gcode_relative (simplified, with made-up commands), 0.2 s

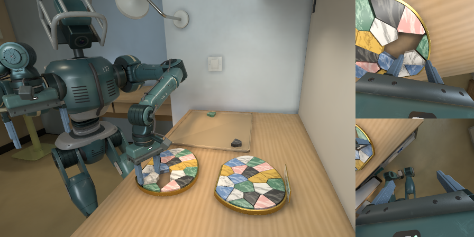R 340 -257 229, 0 0 -100, 0 -100 0, 110. L 479 -31 39, 0 0 -100, -2 -100 0, 57. Base. Camera 980 -355 444, -68 64 -35, 70 71 -7

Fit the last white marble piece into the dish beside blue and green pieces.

T2 G91 G1 X-0.8 Y-2.9 Z-4.7 A0.0 B0.0 C0.0 S52.6
